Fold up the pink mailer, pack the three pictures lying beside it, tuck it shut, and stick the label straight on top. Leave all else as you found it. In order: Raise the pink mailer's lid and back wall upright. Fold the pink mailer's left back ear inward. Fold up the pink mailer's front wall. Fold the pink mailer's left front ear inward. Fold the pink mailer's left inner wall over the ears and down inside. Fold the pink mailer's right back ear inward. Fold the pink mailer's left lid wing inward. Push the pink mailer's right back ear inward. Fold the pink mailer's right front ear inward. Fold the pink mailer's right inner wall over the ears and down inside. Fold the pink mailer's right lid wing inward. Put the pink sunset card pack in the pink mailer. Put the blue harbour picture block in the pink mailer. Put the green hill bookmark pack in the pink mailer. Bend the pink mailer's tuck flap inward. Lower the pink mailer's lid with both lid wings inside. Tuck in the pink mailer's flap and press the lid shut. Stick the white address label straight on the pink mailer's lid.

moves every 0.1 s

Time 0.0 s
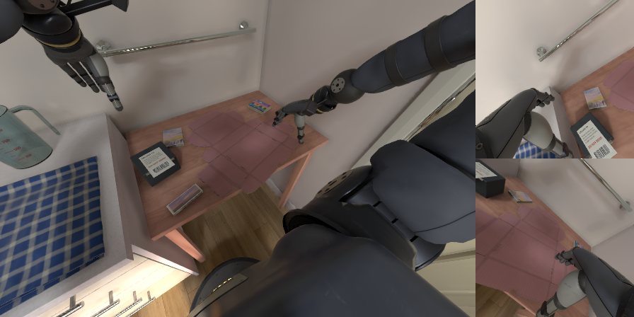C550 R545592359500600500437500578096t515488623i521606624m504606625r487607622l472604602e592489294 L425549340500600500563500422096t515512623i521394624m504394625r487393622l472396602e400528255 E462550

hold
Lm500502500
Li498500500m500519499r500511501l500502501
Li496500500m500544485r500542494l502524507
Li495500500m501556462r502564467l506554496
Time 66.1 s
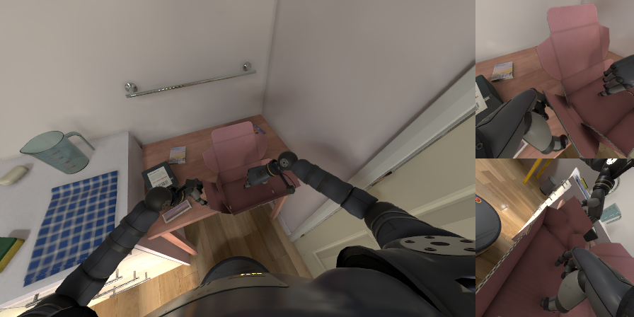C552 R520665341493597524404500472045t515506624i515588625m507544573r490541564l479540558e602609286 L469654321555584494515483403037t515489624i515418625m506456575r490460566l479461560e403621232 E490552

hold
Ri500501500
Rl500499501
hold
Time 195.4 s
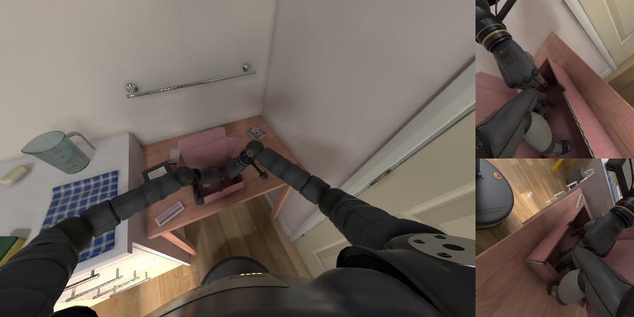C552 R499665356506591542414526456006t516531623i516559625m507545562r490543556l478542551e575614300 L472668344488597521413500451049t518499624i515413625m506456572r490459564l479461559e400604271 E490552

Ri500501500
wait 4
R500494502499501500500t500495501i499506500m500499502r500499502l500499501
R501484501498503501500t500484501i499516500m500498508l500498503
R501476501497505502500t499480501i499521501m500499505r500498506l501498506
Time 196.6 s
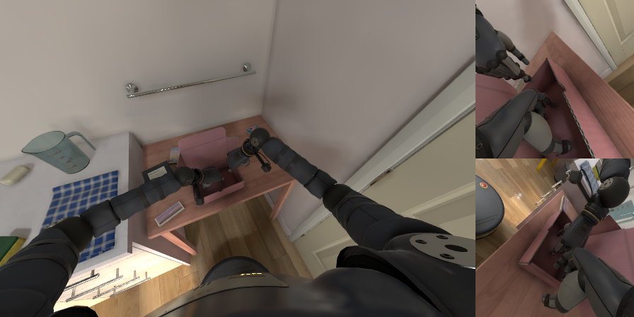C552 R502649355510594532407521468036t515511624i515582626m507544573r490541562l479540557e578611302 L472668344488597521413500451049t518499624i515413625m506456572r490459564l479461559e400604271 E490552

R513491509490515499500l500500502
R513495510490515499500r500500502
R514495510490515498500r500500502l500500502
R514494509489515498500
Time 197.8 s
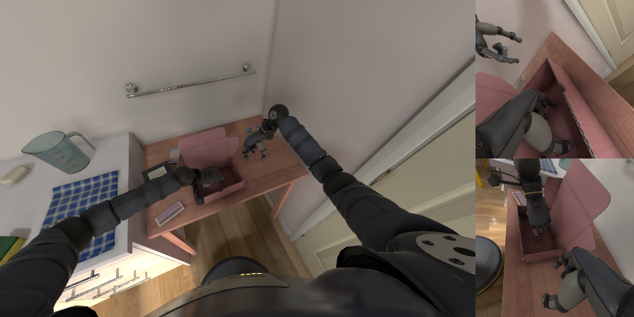C552 R519640363515595474406522526037t515511624i515582626m507544574r490540566l478539560e577605309 L472668344488597521413500451049t518499624i515413625m506456572r490459564l479461559e400604271 E490552

R502502512489513505500
R501502512489513506500
R500503512489514506500
R500503512489514506500
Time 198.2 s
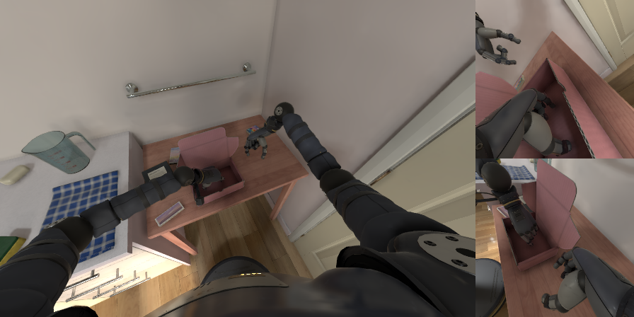C552 R520640367500590456411520541037t515511624i515582626m507544574r490540566l478539560e575604310 L472668344488597521413500451049t518499624i515413625m506456572r490459564l479461559e400604271 E490552

R500503512489513505500
R500503512489513505500
R500503512489513506500
R500504511489513506500
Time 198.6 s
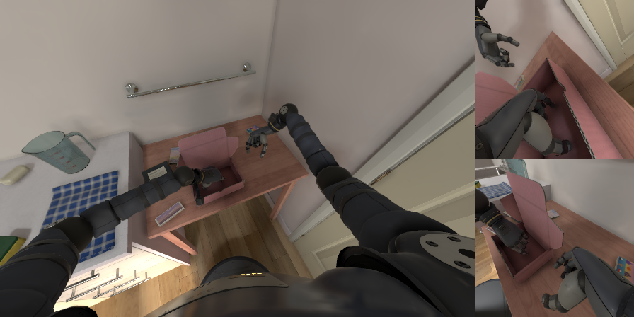C552 R519640370483580443419522555037t515511624i515582626m507544574r490540566l478539560e572603312 L472668344488597521413500451049t518499624i515413625m506456572r490459564l479461559e400604271 E490552

R499504512489513506500
R496504515490513506500
R490505519490513507500
R483507523490513508500
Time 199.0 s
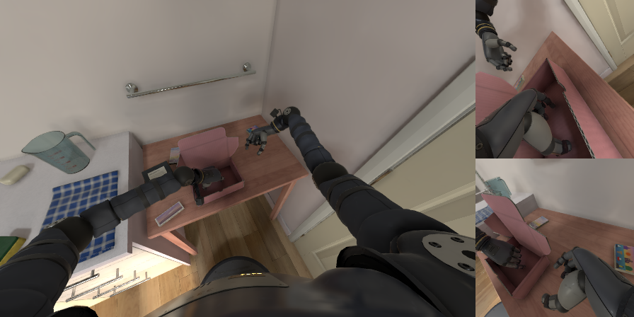C552 R517640376463568436430524567037t515511624i515582626m507544574r490540566l478539560e568600315 L472668344488597521413500451049t518499624i515413625m506456572r490459564l479461559e400604271 E490552

R477507526492512508500
R475505515495507505500
R476504499497503502500
R480504492
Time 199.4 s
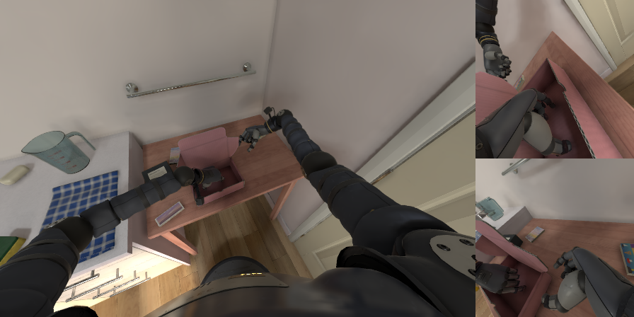C552 R506641380450558436436525572037t515511624i515582626m507544574r490540566l478539560e560596318 L472668344488597521413500451049t518499624i515413625m506456572r490459564l479461559e401604270 E490552

R484503492
R490502496
hold
hold
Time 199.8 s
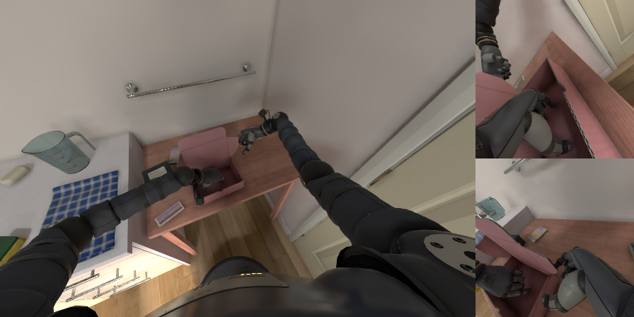C552 R502641377450558436436525573037t515511624i515582626m507544574r490540566l478539560e560601315 L472668344488597521413500451049t518499624i515413625m506456572r490459564l479461559e400604271 E490552

hold
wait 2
R500503503
hold
hold
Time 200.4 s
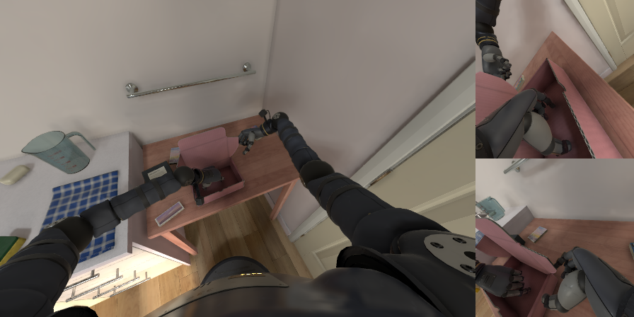C552 R502642377450558436436525573037t515511624i515582626m507544574r490540566l478539560e560601315 L472668344488597521413500451049t518499624i515413625m506456572r490459564l479461559e400604271 E490552

R502502497501501500500
R505502490502502500500
R506504484503504500500
R506505480505505500500
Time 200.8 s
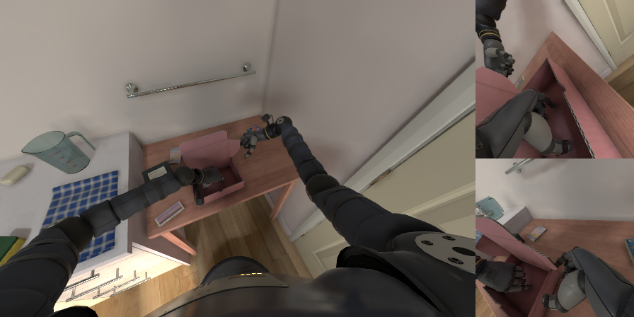C552 R504642373448560440439522576038t515511624i515583626m507544574r490540566l478539560e565608308 L472668344488597521413500451049t518499624i515413625m506456572r490459564l479461559e400604270 E490552

R502505476506507501500
R497506475507508501500
R490505477509509501500i500496500
R485504480510509501500i500495500
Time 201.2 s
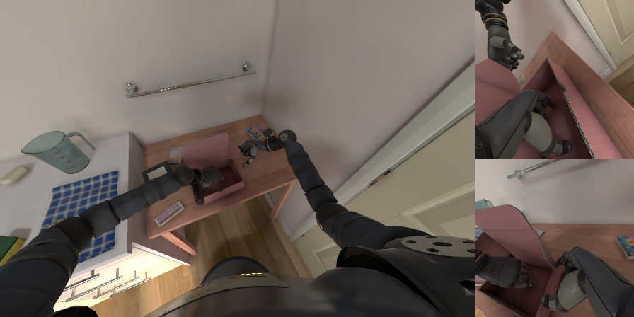C552 R503643361439567458450509586039t515511624i514585625m507544574r490540566l478539560e573621291 L472668344488597521413500451049t518499624i515414625m506456572r490459564l479461559e400604270 E490552

R481504484511509501500
R479503487510509501500i502494500
R480502491508508500500i502494500
R482502495506506500500i503494500
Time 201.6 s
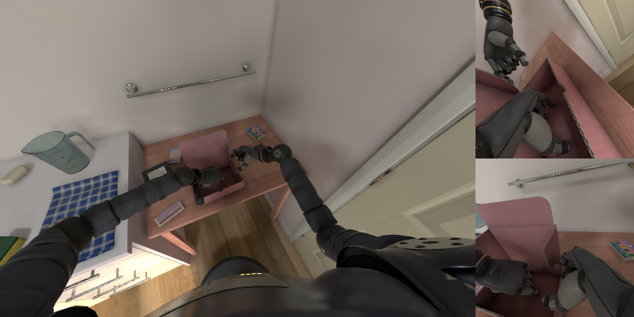C552 R496644356434572477463496593037t515511624i514581625m507544574r490540566l478539560e572628277 L472668344488597521413500451049t518499624i515413625m506456572r490459564l479461559e400604271 E490552

R488502498503503500500
hold
Ri501500500
R498503503
Ri500502500
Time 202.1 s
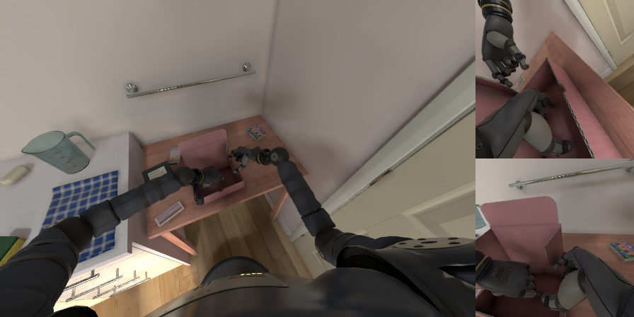C552 R494644356434572479464494593035t515511624i516578625m507544574r490540566l478539560e571629274 L472668344488597521413500451049t518499624i515413625m506456572r490459564l479461559e400604271 E490552

hold
Ri500503500
Ri500504500
R500502504t500497500i500507500
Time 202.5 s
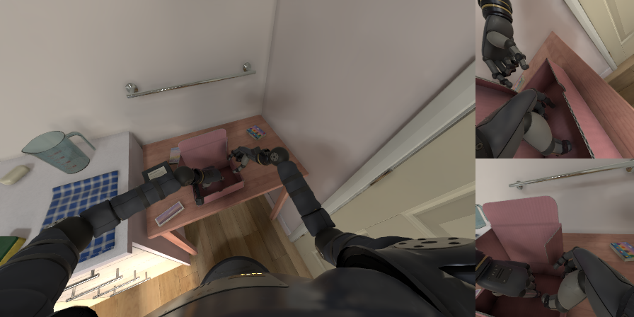C552 R494644356434572479464494593036t515511624i516580625m507544574r490540566l478539560e571629275 L472668344488597521413500451049t518499624i515413625m506456572r490459564l479461559e400604271 E490552

R506502507496497500500t500489500i500517500
R514501512493493500500t500481500i500527498
R521500519490490500500t500481499i501527495
R527499521487489499500t500488499i501519494 L495512501
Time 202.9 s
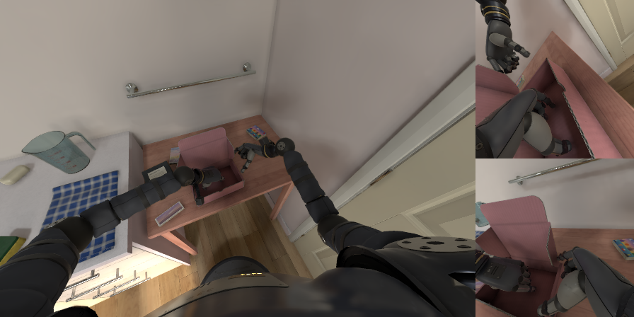C552 R502643360437569463454505588069t515492624i516608623m507544574r490540566l478539560e573625283 L472668344488597521413500451049t518499624i515413625m506456572r490459564l479461559e400604271 E490552

R532498513489491499500i500502499 L495507501
R534499505492496499500i499496501 L495500501
R527500506496504496500 L495489498502497500500
R518501512500512493500i500499500 L498475492503494501500
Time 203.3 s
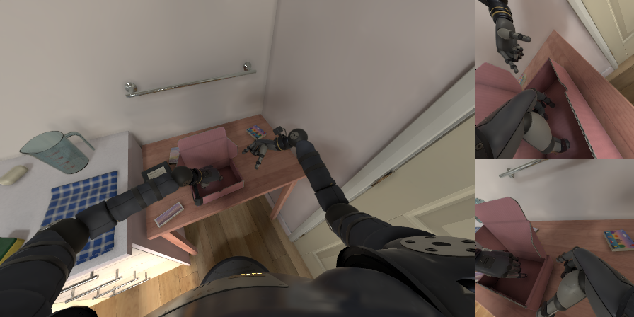C552 R514643362440566455451515586069t515489623i515602625m507544574r490540566l478539560e580619288 L471667343487597521414500449046t515495625i515412625m506456572r490459564l479461559e399603268 E490552

R512501516501516493500 L497466486504491502500t500501500i500499500m500500502r500500502l500500501
R509501518501517493500i500503499 L494463481503488502500
R508502519501517492500 L489461477501489500500
R507502518500517492500 L482462474499492499500
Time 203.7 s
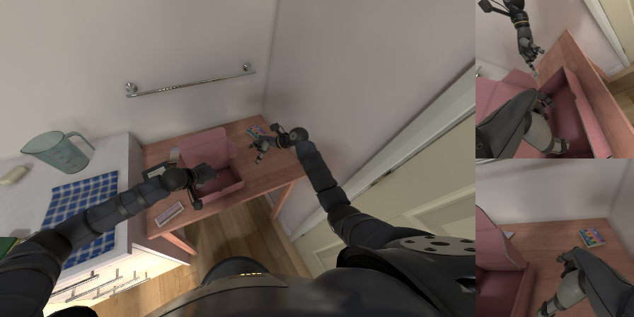C552 R519644372439575473480518596068t515489623i515601625m507544574r490540566l478539560e581620288 L467648334482596522424501435047t515496625i515411625m506456574r490459566l479461560e393602262 E490552

R506502516500516493500 L473472470499495500500e470482478
R505502514501516492500 L466483466
R504502511501517492500 L460491466500502501500
R503501509501517493500 L459495469500506501500
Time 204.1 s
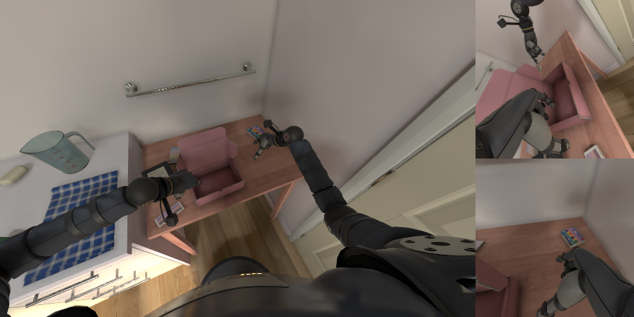C552 R522644378443581487504518598068t515489623i515601625m507544574r490540566l478539560e579620288 L454641321481596522425500434047t515496625i515411625m506456574r490459566l479461560e379593248 E490552

R503502507501516492500 L462499480498511500500
R503502507501516492500 L466502491496515499500
R503503507500516493500 L470504500496517498500
R502503506500516493500 L474504505496518498500
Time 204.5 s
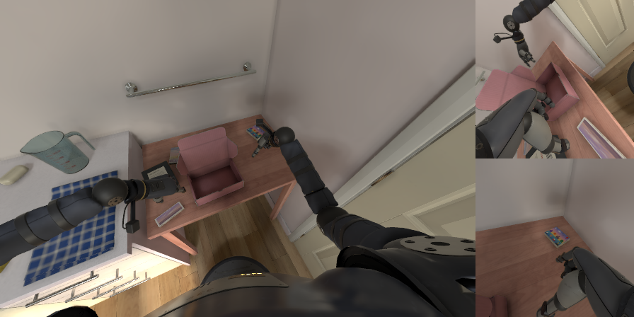C552 R523646382452587503533515593068t515489623i515601625m507544574r490540566l478539560e574622287 L437642315488597521411499454047t515496625i515411625m506456574r490459566l479461560e370578238 E490552

R501502506501517492500 L477504506495518498500
R502502506501517492500 L479504505495517498500
R502503506500516492500e486498506 L483503505496515498500
R502503506500516492500e492495510 L488502504498512498500
